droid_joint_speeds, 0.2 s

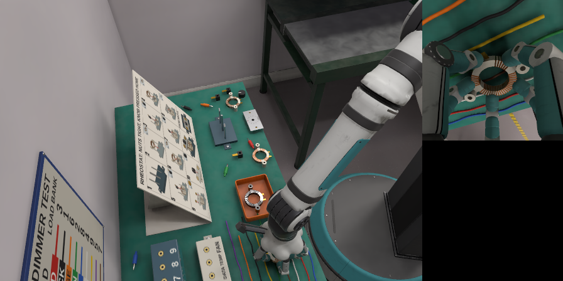R joints -43 57 86 0 37 -170, 492 408 24, 0 0 -100, -84 -54 0, 49, tips 0 -31 145, 30 -11 145, 20 26 146, -19 26 145, -28 -11 146. Torso joints 753. Camera 555 717 884, 16 -60 -78, -98 -17 -7

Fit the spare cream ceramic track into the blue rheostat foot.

[0.03, -0.38, 0.20, 0.02, 0.14, 0.28, 0.79, 0.000, 0.000, 0.000, 0.000, 0.000, 0.000, 0.000, 0.000, 0.000, 0.000, 0.000, 0.000, 0.002, 0.006, 0.001, 0.000]
